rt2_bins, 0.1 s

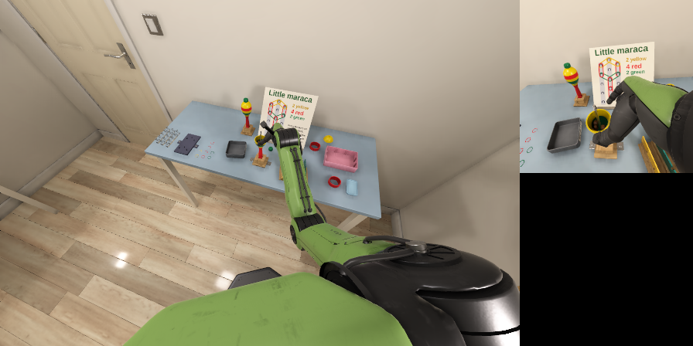R 669 -153 180, 43 47 -77, 74 -67 0, 46, tips 15 5 124, 15 88 125, 6 44 73, -10 41 65. Base. Head -12 55. Camera 121 -15 713, 56 -12 -82, -21 -98 0

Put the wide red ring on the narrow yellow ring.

0 116 117 134 128 128 121 132 128 128 128 128 128 128 128 128 128 128 128 129 128 128 128 128 128
